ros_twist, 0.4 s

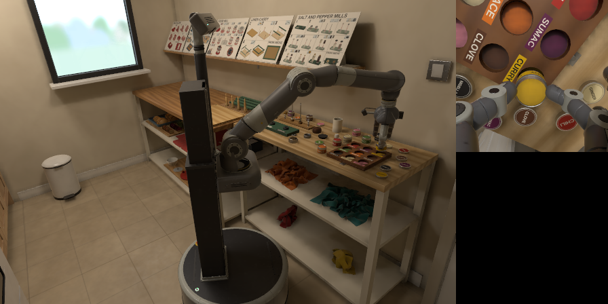R 738 2 77, 0 4 -100, 48 88 3, 35, tips 0 -31 175, 30 95 176, 0 27 177, -30 95 176. Base. Camera 3 -1243 675, 2 91 -42, 100 -5 -8

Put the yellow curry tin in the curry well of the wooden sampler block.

twist: {linear: {x: 0.006, y: -0.002, z: -0.011}, angular: {x: 0.00, y: 0.00, z: 0.00}}
gripper: {position: 0.020}
thumb: {thumb_x: 0.000, thumb_y: 0.000, thumb_z: 0.000}
index: {index_x: 0.000, index_y: 0.000, index_z: 0.000}
middle: {middle_x: 0.000, middle_y: 0.000, middle_z: 0.000}
ring: {ring_x: 0.000, ring_y: 0.000, ring_z: 0.000}
cmd_vel: {linear: {x: 0.000, y: 0.000}, angular: {z: 0.000}}
